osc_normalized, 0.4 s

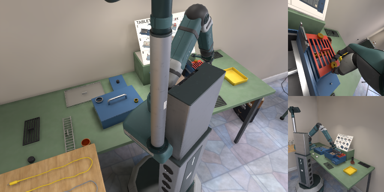R 134 -575 159, -2 -1 -100, 13 -99 1, 6, tips 5 31 125, 25 59 126, 7 45 70. Base. Camera -328 499 960, 52 -51 -69, -72 -69 -3

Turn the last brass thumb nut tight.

[0.000, 0.000, 0.000, 0.000, 0.000, 0.000, 1.00, 0.018, 0.013, -0.017, -0.008, -0.002, -0.003, 0.000, 0.000, 0.000, 0.000, 0.000, 0.000]
